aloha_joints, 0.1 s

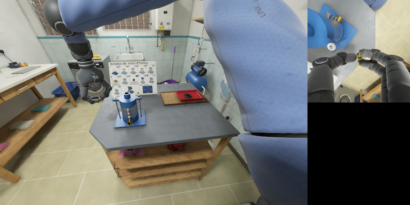R joints 131 4 -108 99 -68 37 66, 652 178 193, 0 1 -100, -50 87 0, 7, tips 0 -17 159, 15 13 160, -15 12 160. Torso joints 495. Base. Head -12 36. Camera 142 -19 507, 80 -16 -58, -20 -98 0
[2.278, 0.064, -1.888, 1.728, -1.183, 0.646, 1.158, 0.05, 0.000, -0.017, 0.159, 0.015, 0.013, 0.160, -0.015, 0.012, 0.160, 0.495, 0.000, 0.000, 0.000, -0.201, 0.620]

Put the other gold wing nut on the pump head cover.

[2.346, 0.097, -1.949, 1.737, -1.136, 0.707, 0.762, 0.00, 0.000, -0.014, 0.157, 0.015, 0.010, 0.159, -0.015, 0.010, 0.159, 0.493, 0.000, 0.000, 0.000, -0.199, 0.620]
